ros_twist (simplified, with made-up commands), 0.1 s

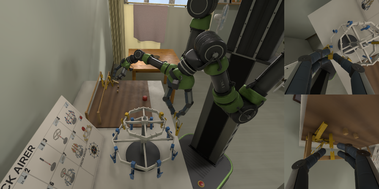R 347 -641 82, 75 -1 -66, 1 100 0, 28, tips 0 -23 145, 12 22 146, -12 22 146. L 499 23 290, 22 20 -95, 35 -93 -12, 6, tips 0 10 145, 12 -12 146, -12 -13 146. Base. Camera 869 262 662, -53 -61 -58, -77 64 3

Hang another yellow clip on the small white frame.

right_twist: {linear: {x: 0.000, y: 0.000, z: 0.000}, angular: {x: 0.00, y: 0.00, z: 0.00}}
right_gripper: {position: 0.028}
right_thumb: {thumb_x: 0.000, thumb_y: 0.000, thumb_z: 0.000}
right_index: {index_x: 0.000, index_y: 0.000, index_z: 0.000}
right_middle: {middle_x: 0.000, middle_y: 0.000, middle_z: 0.000}
left_twist: {linear: {x: 0.084, y: -0.035, z: -0.055}, angular: {x: -0.48, y: 0.41, z: 0.41}}
left_gripper: {position: 0.000}
left_thumb: {thumb_x: 0.000, thumb_y: 0.000, thumb_z: 0.000}
left_index: {index_x: 0.000, index_y: 0.000, index_z: 0.000}
left_middle: {middle_x: 0.000, middle_y: 0.000, middle_z: 0.000}
cmd_vel: {linear: {x: 0.000, y: 0.000}, angular: {z: 0.00}}
